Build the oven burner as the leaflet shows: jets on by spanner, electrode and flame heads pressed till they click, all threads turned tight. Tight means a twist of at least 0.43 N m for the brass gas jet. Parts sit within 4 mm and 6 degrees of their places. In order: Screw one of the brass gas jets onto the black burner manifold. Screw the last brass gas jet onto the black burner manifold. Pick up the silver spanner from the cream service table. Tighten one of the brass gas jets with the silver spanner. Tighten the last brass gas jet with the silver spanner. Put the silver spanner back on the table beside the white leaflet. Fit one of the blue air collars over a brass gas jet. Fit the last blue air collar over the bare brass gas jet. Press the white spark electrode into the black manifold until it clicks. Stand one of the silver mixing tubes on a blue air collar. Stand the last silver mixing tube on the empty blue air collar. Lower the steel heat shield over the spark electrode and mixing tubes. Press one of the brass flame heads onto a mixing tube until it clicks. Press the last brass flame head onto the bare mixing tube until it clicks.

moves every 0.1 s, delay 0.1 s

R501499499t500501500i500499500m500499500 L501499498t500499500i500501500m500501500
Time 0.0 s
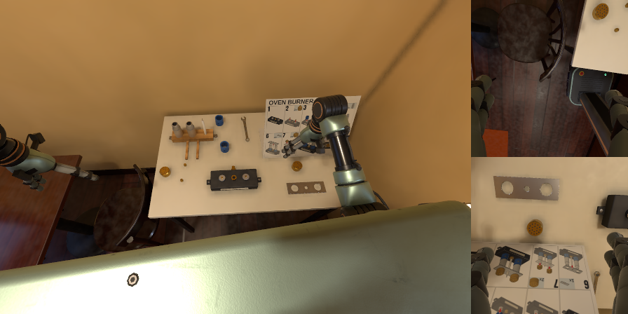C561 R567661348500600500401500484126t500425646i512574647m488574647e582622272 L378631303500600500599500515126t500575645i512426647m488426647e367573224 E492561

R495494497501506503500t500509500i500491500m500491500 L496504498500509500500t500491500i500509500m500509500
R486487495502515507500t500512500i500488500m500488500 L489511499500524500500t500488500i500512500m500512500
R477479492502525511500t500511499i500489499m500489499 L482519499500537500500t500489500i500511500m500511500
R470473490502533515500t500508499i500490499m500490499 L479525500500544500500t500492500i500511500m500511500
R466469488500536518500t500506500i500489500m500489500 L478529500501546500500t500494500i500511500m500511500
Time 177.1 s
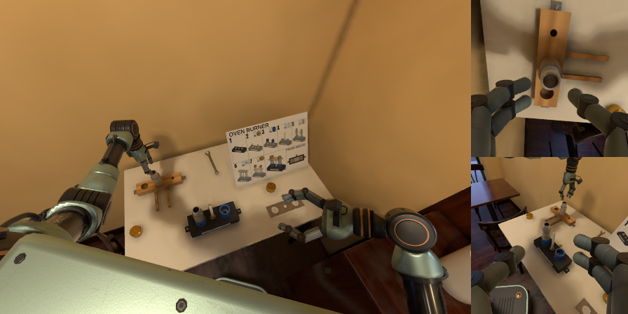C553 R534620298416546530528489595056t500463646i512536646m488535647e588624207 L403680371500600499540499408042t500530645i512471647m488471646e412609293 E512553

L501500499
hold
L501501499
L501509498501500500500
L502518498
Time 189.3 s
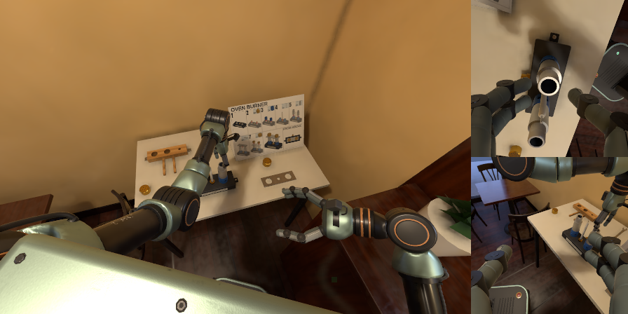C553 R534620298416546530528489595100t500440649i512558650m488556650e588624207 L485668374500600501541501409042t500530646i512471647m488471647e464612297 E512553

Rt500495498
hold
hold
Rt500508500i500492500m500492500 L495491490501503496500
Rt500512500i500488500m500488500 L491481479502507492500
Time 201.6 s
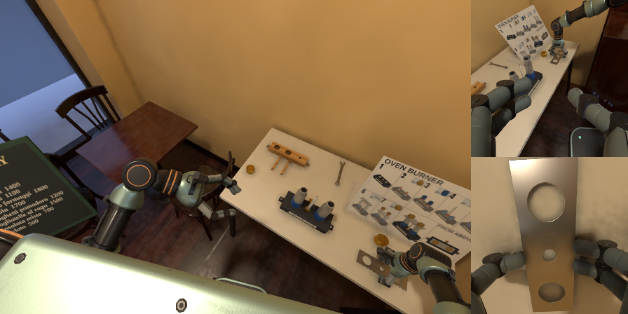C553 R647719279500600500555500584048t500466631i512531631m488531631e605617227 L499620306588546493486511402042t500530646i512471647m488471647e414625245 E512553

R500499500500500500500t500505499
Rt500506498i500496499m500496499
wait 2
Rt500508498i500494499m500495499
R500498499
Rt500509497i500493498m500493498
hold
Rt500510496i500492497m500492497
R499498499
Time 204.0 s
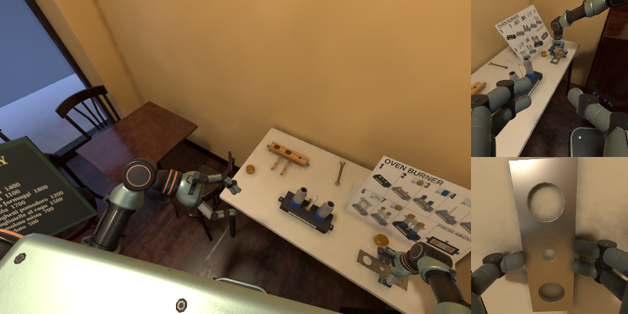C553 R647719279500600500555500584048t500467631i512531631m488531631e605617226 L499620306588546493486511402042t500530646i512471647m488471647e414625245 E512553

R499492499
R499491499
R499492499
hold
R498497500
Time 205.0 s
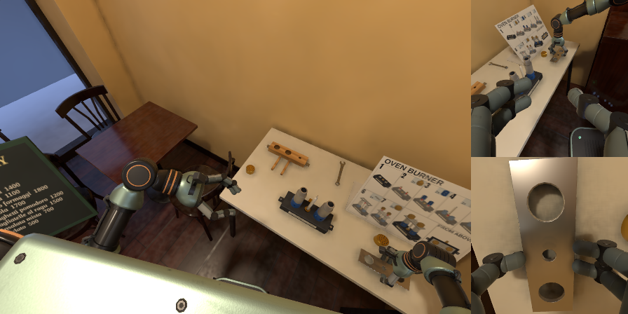C553 R646712279500600500555500584048t500467631i512531631m488531631e608615220 L499620306588546493486511402042t500530646i512471647m488471647e414625244 E512553

R487448507
R485440508
R484440509
R482439510
R479440513
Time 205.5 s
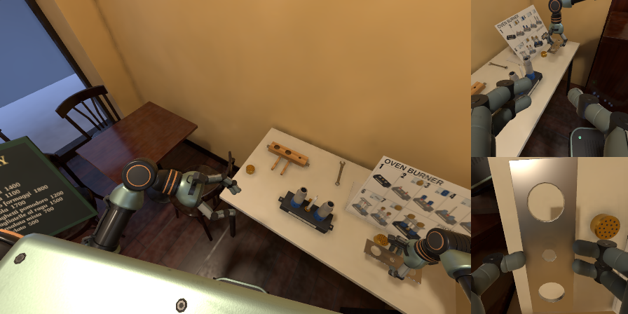C553 R640689283500600500555500584048t500467631i512531631m488531631e616607211 L499620306588546493486511402042t500530646i512471647m488471647e414625245 E512553

R469454518
R458467525
R449484530
R446492533
R444497534
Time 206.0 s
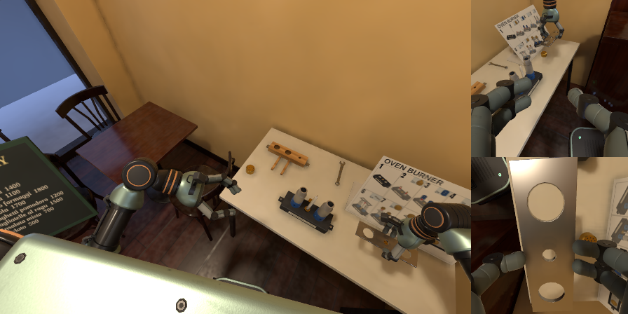C553 R620669295500600500555500584047t500467631i512531631m488531631e608614218 L499620306588546493486511402042t500530646i512471647m488471647e414625245 E512553

R445497533
R444498533
R447498531
R447498531
R449498531500499500500
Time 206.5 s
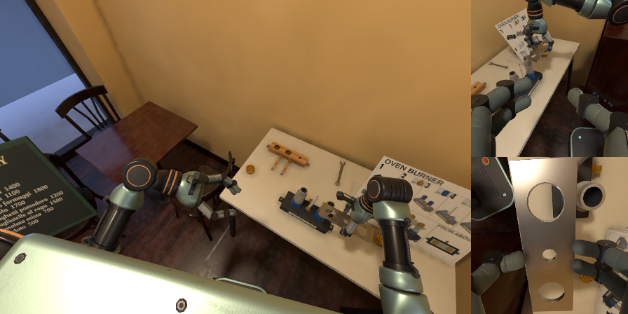C553 R595668310500600500555500584047t500467631i512531631m488531631e582627234 L499620306588546493487511402042t500530646i512471647m488471647e414625244 E512553

R456498527
R464498521
R474498514
R482498509
R492498504
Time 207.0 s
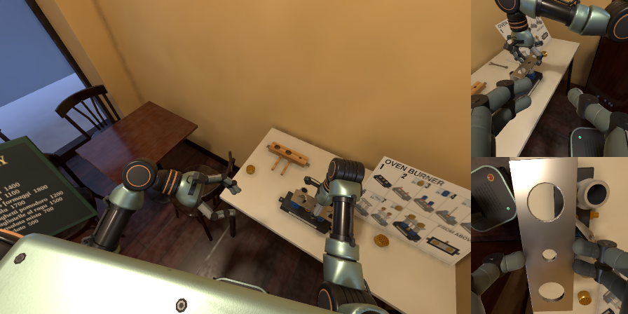C553 R574668323500600499554501584047t500467631i512531631m488531631e558627247 L499620305588546493487511402042t500530646i512471647m488471647e415625244 E512553

hold
hold
hold
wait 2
R501499498
hold
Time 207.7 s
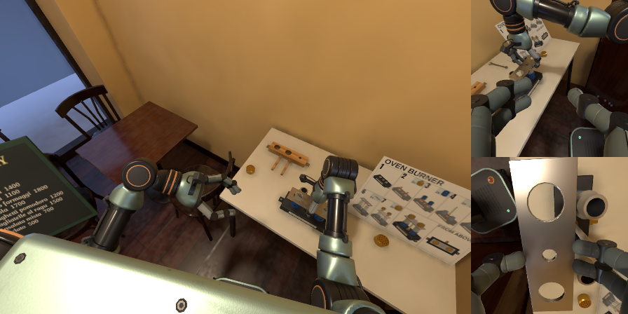C553 R572668324500600500554500584047t500467631i512531631m488531631e556627248 L499620306588546493486511402042t500530646i512471647m488471647e414625244 E512553

hold
hold
R509499508
R518500518500501500500
R524501525
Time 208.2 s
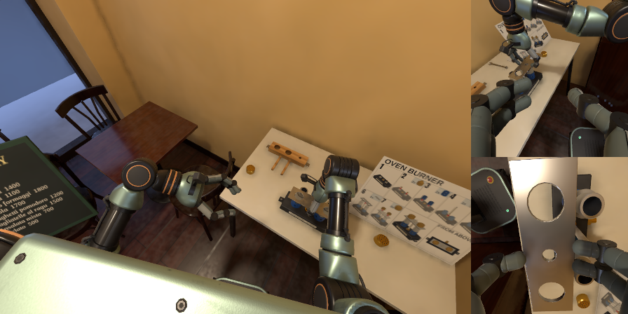C553 R576669328500600500554500584047t500467631i512531631m488531631e560626252 L499620306588546493487511402042t500530646i512471647m488471647e415625245 E512553

R523502524500501501500
R515506516
R508510507
R501510500501500500500
R500508498
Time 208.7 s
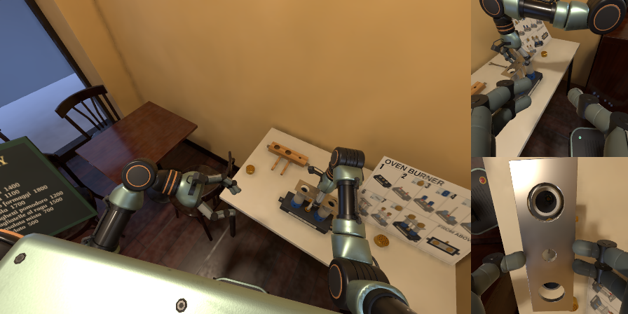C553 R582673335499600499555501583047t500467631i512531631m488531631e566623258 L499620305588546493487511402042t500530646i512471647m488471647e414625244 E512553

R499507498
R500509499
R500510500
R500512499
R500512499
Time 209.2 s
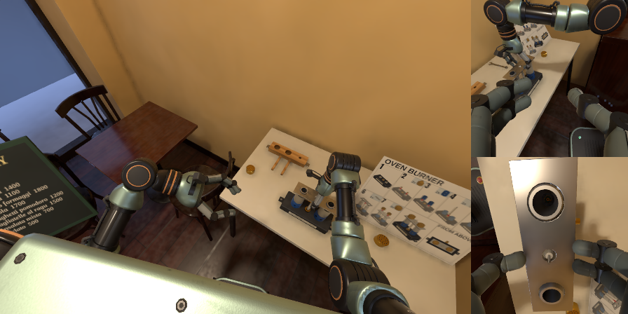C553 R582678335499600500555501583047t500467631i512531631m488531631e567624257 L499620305588546493486511402042t500530646i512471647m488471647e414625244 E512553

R500511498
R500506499
hold
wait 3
R500499499t500512495i500491497m500491498
Rt500504498i500497499m500497499
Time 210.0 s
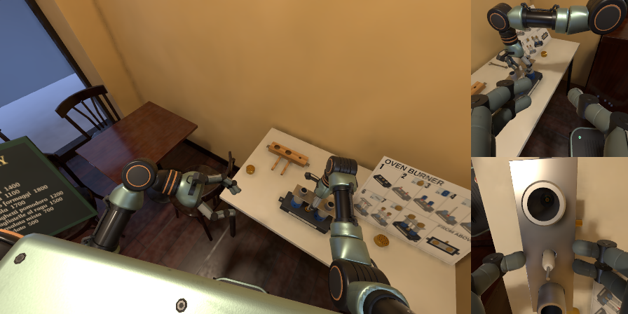C553 R582683335499600500555501583047t500467631i512531631m488531631e567624257 L499620305588546493486511402042t500530646i512471647m488471647e414625244 E512553

Rt500499501i500501500m500501500
Rt500498503i500502502m500502502
Rt500496506i500504504m500504504
Rt500496506i500504505m500504505
hold
Rt500499500i500502503m500502503
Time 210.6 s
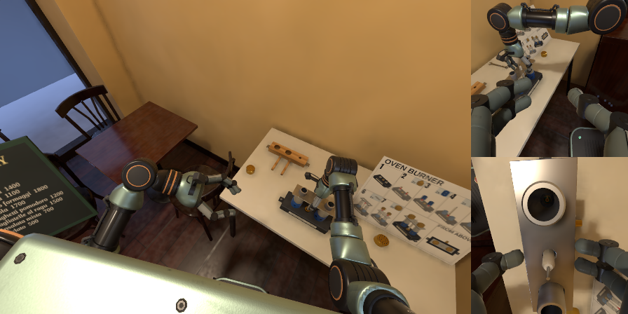C553 R582683336499600500555501583057t500462638i512536636m488536636e567624258 L499620306588546493486511402042t500530646i512471647m488471647e414625244 E512553

hold
hold
R500497498
R500489498
R500480499
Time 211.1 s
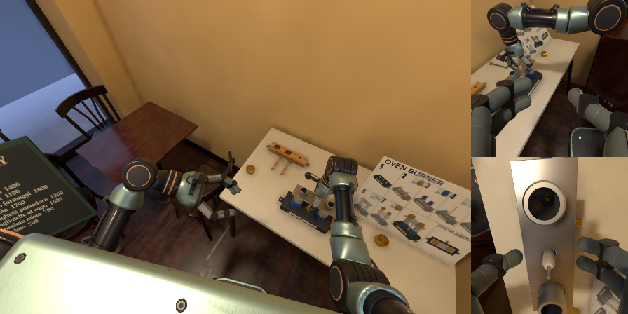C553 R582682335499600500555501583058t500462637i512537638m488537638e567624257 L499620306588546493486511402042t500530646i512471647m488471647e414625244 E512553

R500472499
R500469499
R500473499
R500480499
R500489499
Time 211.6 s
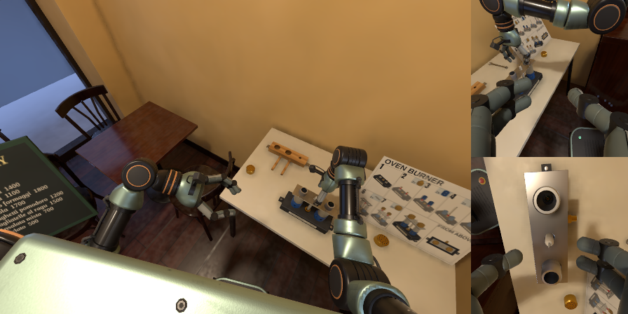C553 R583669335499600500555500583058t500462637i512537638m488537638e567623258 L499620306588546493486511402042t500530646i512471647m488471647e414625244 E512553

hold
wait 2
Rt500498501i500501501m500501501
Rt500490507i500509506m500509506
Rt500477510i500523510m500523510
Rt500470507i500529507m500529507
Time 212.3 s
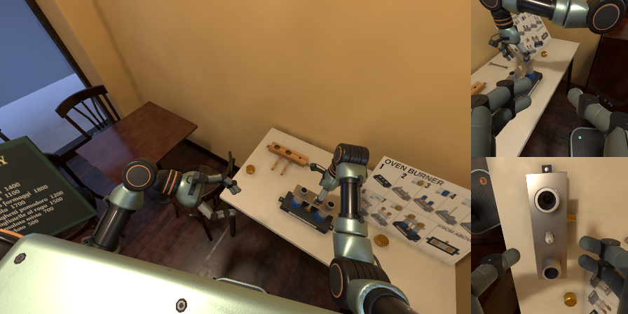C553 R583668335499600500555501583071t500455641i512544642m488544642e567623259 L499620306588546493486511402042t500530646i512471647m488471647e414625244 E512553

R500499499t500475502i500525503m500524503
Ri500514500m500514500
Rt500494499i500506499
hold
hold
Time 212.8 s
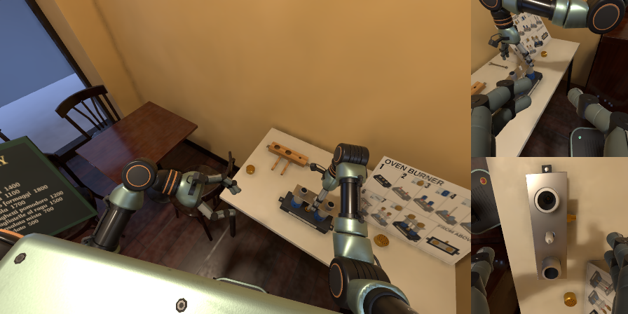C553 R583668335499600500555501583126t500425645i512574647m488574647e567623259 L499620306588546493486511402042t500530646i512471647m488471647e414625244 E512553

R508500492500497500500t500509500i500492500m500492500
R518502485500493500500t500513500i500488500m500488500
R530504476500489500500t500512500i500488500m500490499
R538505470501486500500t500508500i500489500m500491499
R545506464501483500500t500506500i500489500m500490500
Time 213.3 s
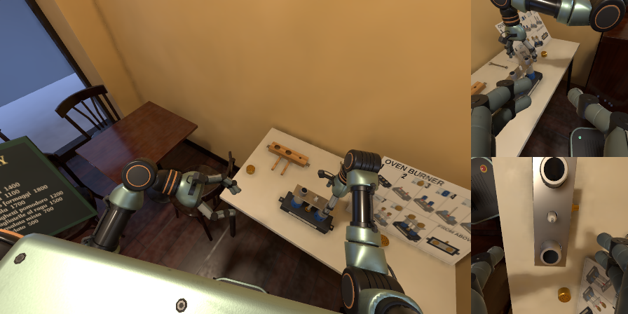C553 R591669329499600500545501589106t500438646i512561647m488562647e573624254 L499620305588546493486511402042t500530646i512471647m488471647e415625244 E512553

R550507460500481500500t500506500i500489500m500489500
R552508459500479500500t500506500i500489500m500488500
R552508459500480500500t500507500i500489500m500489500
R550507460500480500500t500507500i500488500m500488500
R551507459500480500500t500508500i500495500m500495500
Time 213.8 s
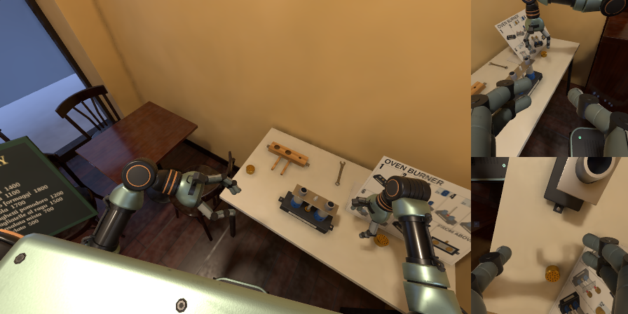C553 R617673309499600500512500599080t500447646i512544647m488545647e597622234 L499620306588546493486511402042t500530646i512471647m488471647e414625245 E512553

R550507460500481500500t500508500i500495500m500495500
R550507460500481500500t500509500m500496500
R551507460500480499500t500504500i500499500m500499500
R551507459500480499500t500503499i500494499m500494499
R548506461501481500500t500503500i500499500m500498500
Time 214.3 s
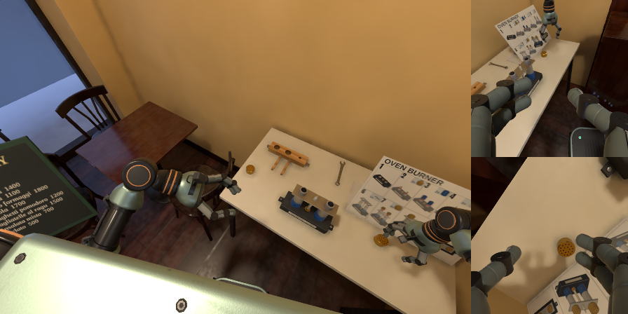C553 R646678287500600500473500596062t500458646i512537647m488538647e621602214 L499620306588546493486511402042t500530646i512471647m488471647e414625245 E512553

R544506464501482500500t500506499i500496499m500496499
R537505470500485499500t500513498i500492499m500492499
R528503477500489499500t500501500i500501500m500501500
R519501484500492500500
R511501489500495500500
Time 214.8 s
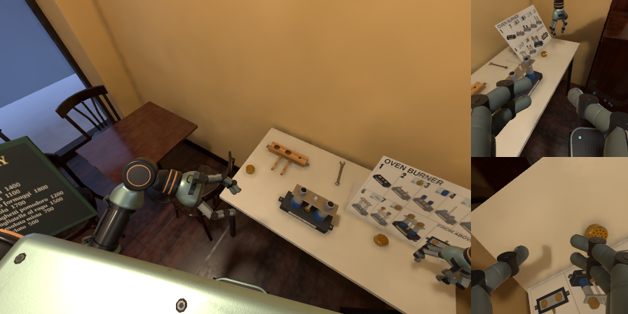C553 R663680275500600500452499588050t500466645i512533646m488533646e627593210 L499620306588546493486511402042t500530646i512471647m488471647e414625245 E512553

R506500493500497499500
hold
hold
hold
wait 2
R497498500
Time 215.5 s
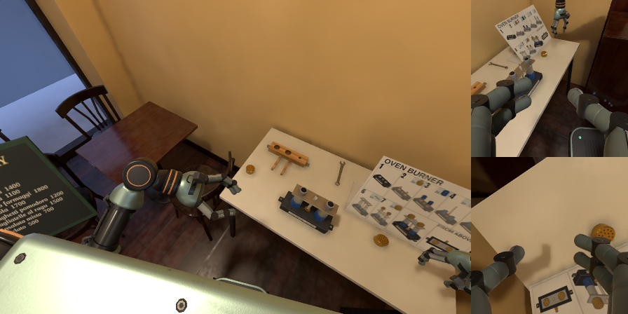C553 R666681273500600500449500586057t500462646i512536646m488536646e628592209 L499620306588546493486511402042t500530646i512471647m488471647e414625245 E512553

hold
R498499500
hold
hold
B501500502
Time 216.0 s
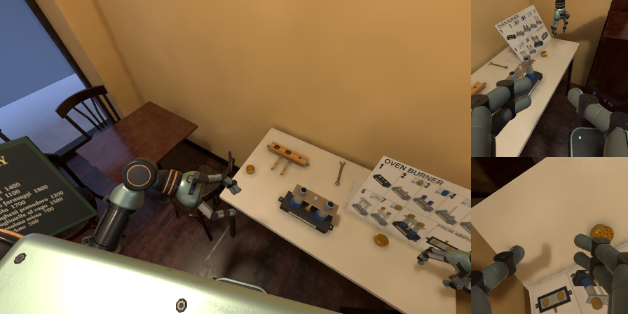C553 R665681273500600500449500586057t500462646i512536646m488536646e627592209 L499620306588546493486511402042t500530646i512471647m488471647e414625245 E512553

B507501512
B516503528
B525505542
R499499504499500500500 B528506546
B523505538
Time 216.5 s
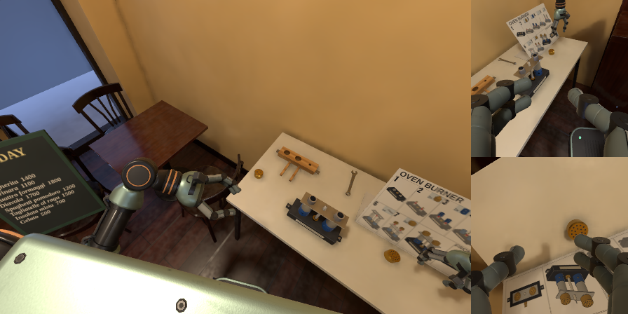C552 R665681274500600501449499586057t500462646i512536646m488536646e627592207 L498619307588546493487512402042t500530646i512471647m488471647e414625247 E512553

B511502519
R498498495
hold
hold
hold
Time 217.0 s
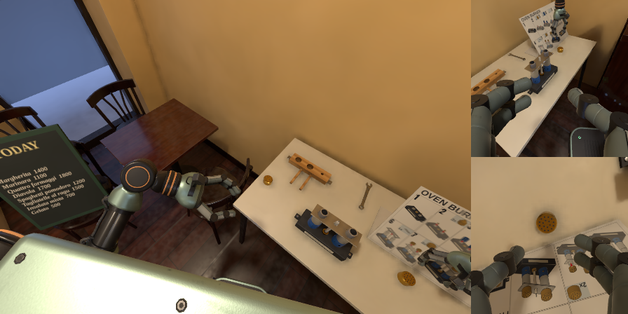C552 R665681273500600500449500586057t500462646i512536646m488536646e628591210 L499619305588546493486512402042t500530646i512471647m488471647e413625246 E512553

hold
hold
hold
hold
hold
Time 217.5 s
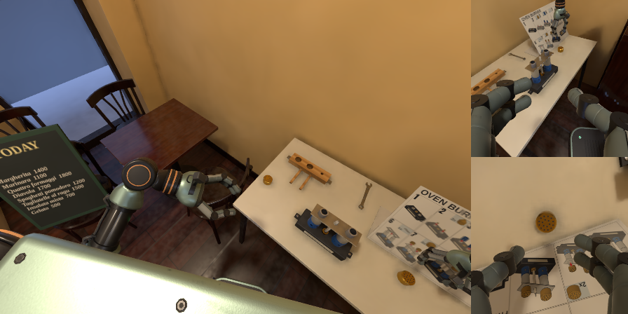C553 R665681272500600500449500586057t500462646i512536646m488536646e628592208 L499620306588546493486511401042t500530646i512471647m488471647e414625244 E512553

R500513496
R501529497
R501542497 L499500502
R502544497
R500540496
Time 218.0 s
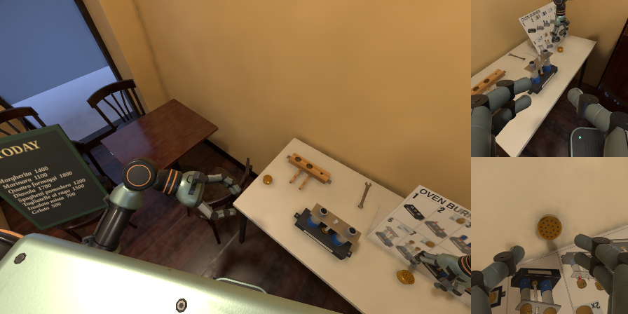C553 R666694272499600500449500586057t500462646i512536646m488536646e623600214 L499620306588546493486511402042t500530646i512471647m488471647e414625245 E512553

R500528496
R500514497
R499504498
hold
hold
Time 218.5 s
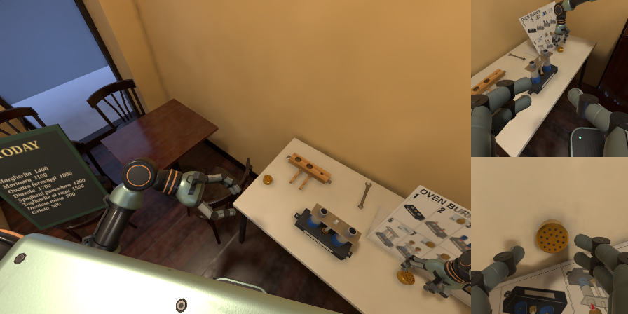C553 R666704271500600500449500586057t500462646i512536646m488536646e617607221 L499620306588546493486511402042t500530646i512471647m488471647e414625245 E512553

R499509501
R498518502500499500500
R497521502
R498518501
R498514500
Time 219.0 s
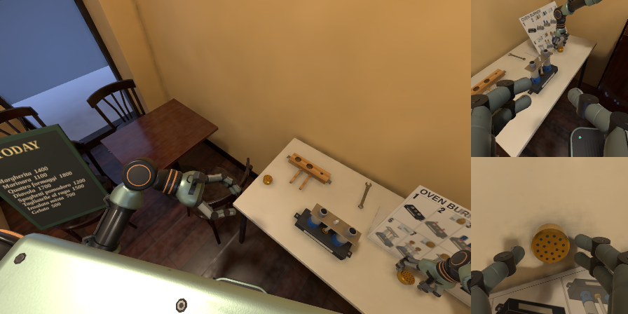C553 R666711271499600500448500586057t500462646i512536646m488536646e615610227 L499620306588546493486511402042t500530646i512471647m488471647e414625245 E512553

R499509499
hold
R499501499
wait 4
R500498499
hold
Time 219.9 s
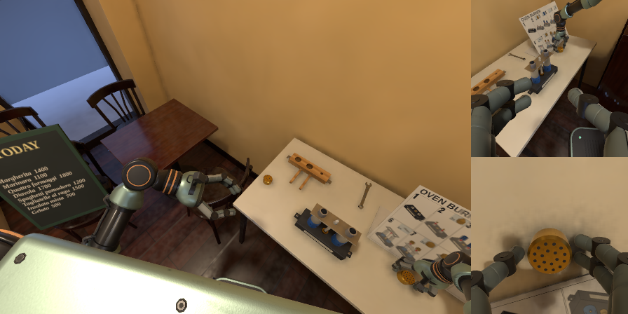C553 R665715272500600500448500586057t500462646i512536646m488536646e613610233 L499620306588546493486511402042t500530646i512471647m488471647e414625245 E512553

hold
hold
Rt500505500i500495500m500495500
hold
Rt500505500i500495500m500495500
Rt500505500i500495500m500495500
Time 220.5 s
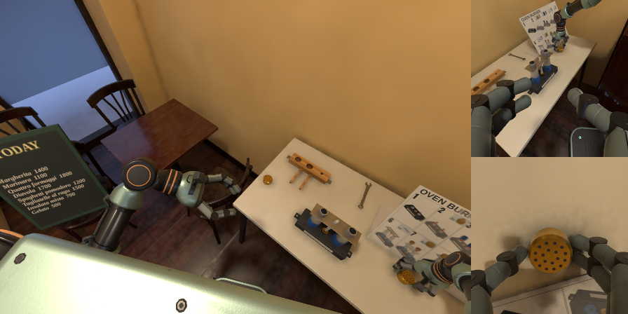C553 R666715271500600500448500586049t500466646i512532646m488532646e614610233 L499620306588546493486511402042t500530646i512471647m488471647e414625245 E512553

Rt500505500i500495500m500495500
Rt500505500i500495500m500495500
Rt500501500i500500501m500495500
Rt500506498i500496499m500496499
Rt500518495i500487497m500488497
Rt500528489i500479493m500481494
R499493500t500529489i500477493m500478493
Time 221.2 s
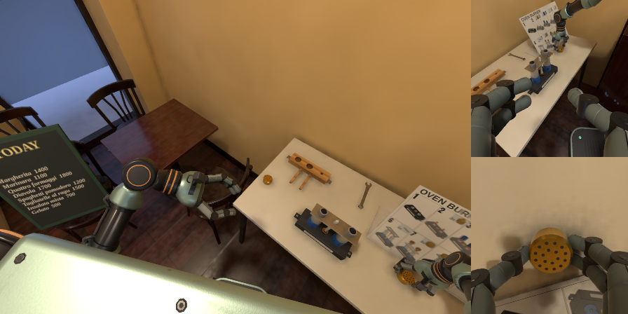C553 R666715271500600500448500586039t500472645i512528646m488528646e613610233 L499620306588546493486511402042t500530646i512471647m488471647e414625245 E512553

R498482501t500529488i500476492m500477492
R495470502t500528489
R491460504m500477493
R487451506
R485443508
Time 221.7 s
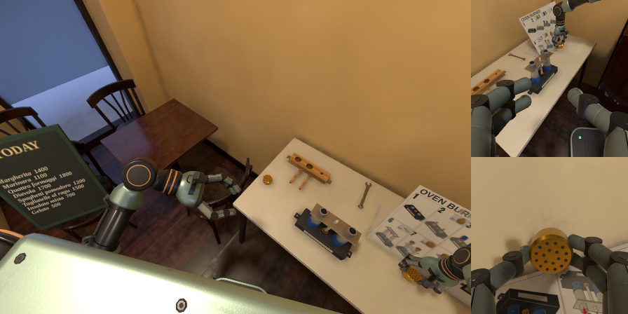C553 R663702273500600500448500586038t500473645i512528646m488527646e616608221 L499620306588546493486511402042t500530646i512471647m488471647e414625245 E512553

R484440508
R484438509
R479440512501503500500
R471447516500507501500
R461462522500514501500
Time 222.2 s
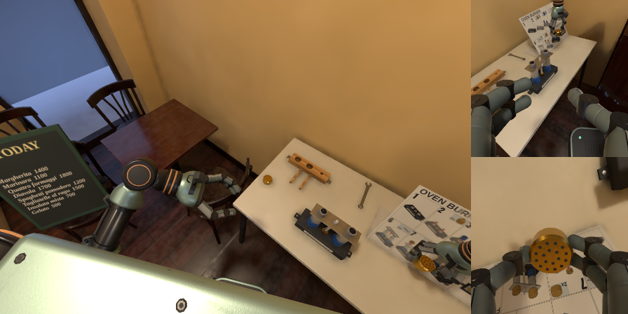C553 R652671279501600500452500588038t500473645i512528646m488527646e631585207 L499620306588546493486511402042t500530646i512471647m488471647e414625245 E512553

R453479528500521501500
R447492532501526501500
R445497534501527501500
R449498531500526500500
R453498528500523500500
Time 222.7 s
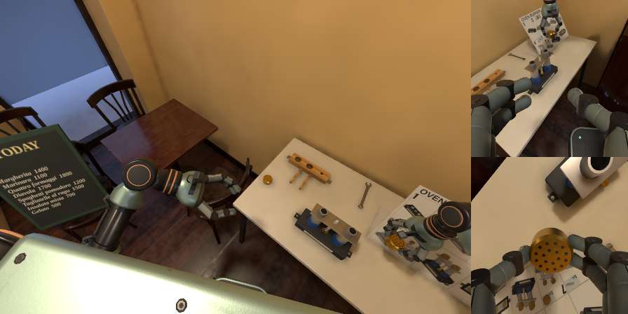C553 R630666293500600501488499599038t500473645i512528646m488527646e622600212 L499620306588546493486511402042t500530646i512471647m488471647e414625245 E512553

R463498521500518500500
R473498515500513500500
R484498508500508500500
R493499503
hold
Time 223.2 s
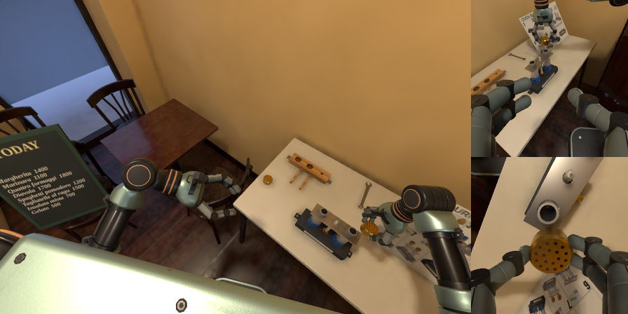C553 R615665302500600500513500599038t500473645i512528646m488527646e606617223 L499620306588546493487511402042t500530646i512471647m488471647e415625245 E512553

hold
hold
R499498499
R497498499
R487499500
R477501500
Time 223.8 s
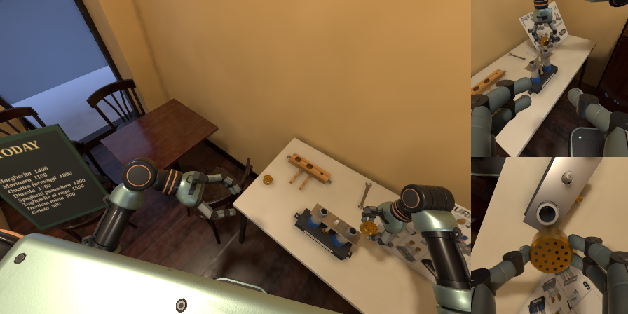C553 R615665302500600500513500599038t500473645i512528646m488527646e606617223 L499620306588546493486511402042t500530646i512471647m488471647e414625245 E512553

R475505500501500500500
R482509500
R490510500
R497509499
R500508499
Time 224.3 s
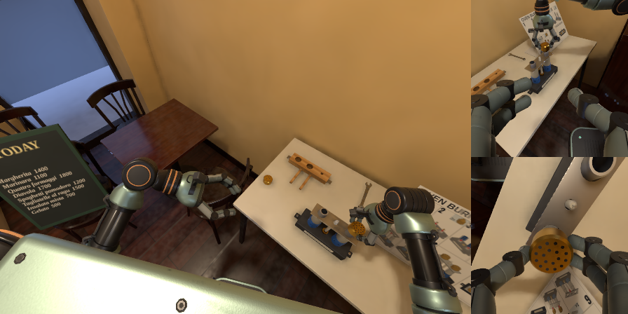C553 R606669302500600501513499599038t500473645i512528646m488527646e597622224 L499620306588546493486511402042t500530646i512471647m488471647e415625245 E512553

R500507499
R499508499
R499509499
R499506499
hold
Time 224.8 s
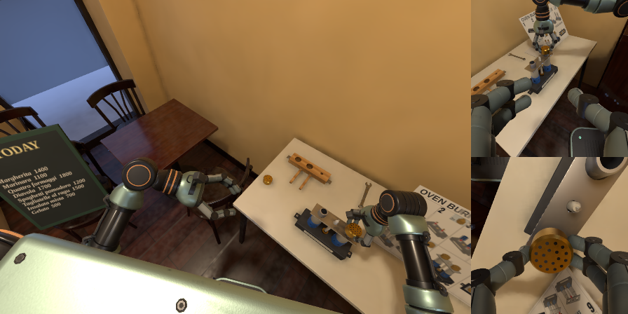C553 R606673302500600501513499599038t500473645i512528646m488527646e595623223 L499620306588546493486511402042t500530646i512471647m488471647e414625245 E512553

hold
hold
R499505499
R499508499
R499510499
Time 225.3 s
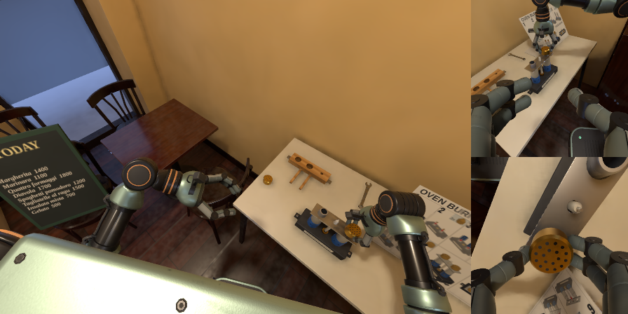C553 R606675303500600501513499599038t500473645i512528646m488527646e594623224 L499620306588546493486511402042t500530646i512471647m488471647e414625245 E512553

R499512499
R500511499
hold
R500505498
R500502498
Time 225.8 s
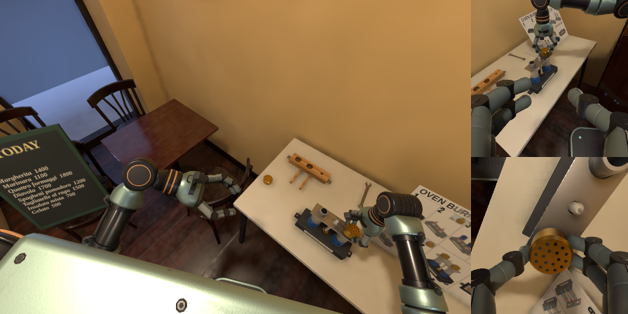C553 R607676303500600502513498599038t500473645i512528646m488527646e594624224 L499620306588546493487511402042t500530646i512471647m488471647e415625246 E512553

R500499499
R500497499
hold
R499497499
hold
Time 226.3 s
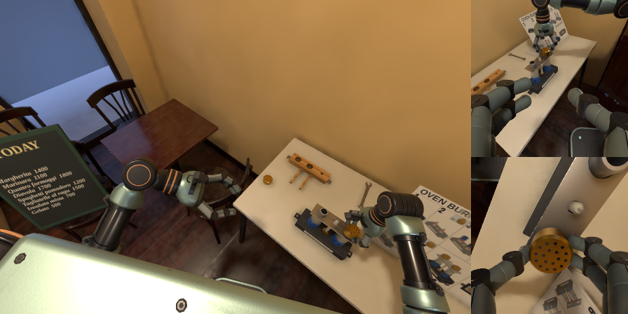C553 R606676302500600501513499599038t500473645i512528646m488527646e594624223 L499620306588546493486511402042t500530646i512471647m488471647e414625245 E512553

hold
Rt500522492i500482495m500483495
Rt500508498i500494499m500494499
Rt500499500i500501500m500501500
Rt500498500i500502500m500502500
Rt500497500i500503500m500503500
Rt500497500i500504500m500504500
Rt500492500i500507500m500507500
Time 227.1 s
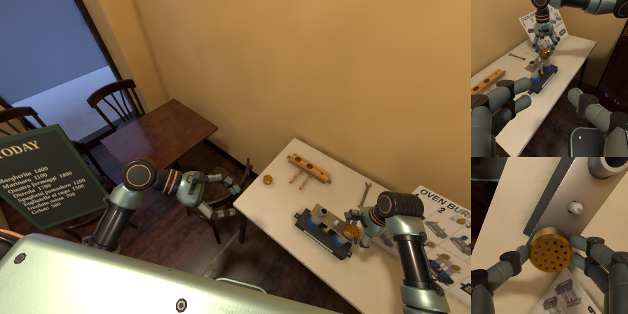C553 R606675302500600501513499599046t500469645i512532647m488531647e594624223 L499620306588546493486511402042t500530646i512471647m488471647e414625245 E512553

Rt500494500i500505500
hold
Rt500498500
R500498499i500501500
R500489498
R500479499
